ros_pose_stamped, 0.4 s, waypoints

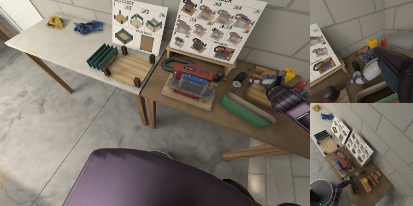R 584 -309 222, 68 45 -58, 55 -84 -1, 61, tips 12 3 105, 18 77 106, 4 76 105, -10 77 102, -23 78 90. Base. Head 19 61. Camera 112 17 626, 46 15 -88, 32 -95 0
pose: {position: {x: 0.5844, y: -0.3092, z: 0.2224}, orientation: {x: -0.853, y: -0.252, z: -0.436, w: 0.134}}
gripper: {position: 0.0613}
thumb: {thumb_x: 0.0125, thumb_y: 0.0027, thumb_z: 0.1050}
index: {index_x: 0.0177, index_y: 0.0767, index_z: 0.1056}
middle: {middle_x: 0.0035, middle_y: 0.0765, middle_z: 0.1054}
ring: {ring_x: -0.0104, ring_y: 0.0773, ring_z: 0.1023}
little: {little_x: -0.0233, little_y: 0.0781, little_z: 0.0903}
base: {forward: 0.0000, left: 0.0000, turn_left: 0.000}
head: {pan: 0.324, tilt: 1.069}

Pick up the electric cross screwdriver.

pose: {position: {x: 0.5916, y: -0.3521, z: 0.2144}, orientation: {x: -0.849, y: -0.125, z: -0.507, w: 0.077}}
gripper: {position: 0.0615}
thumb: {thumb_x: 0.0126, thumb_y: 0.0024, thumb_z: 0.1050}
index: {index_x: 0.0177, index_y: 0.0768, index_z: 0.1056}
middle: {middle_x: 0.0035, middle_y: 0.0765, middle_z: 0.1059}
ring: {ring_x: -0.0104, ring_y: 0.0766, ring_z: 0.1022}
base: {forward: -0.0001, left: 0.0002, turn_left: 0.000}
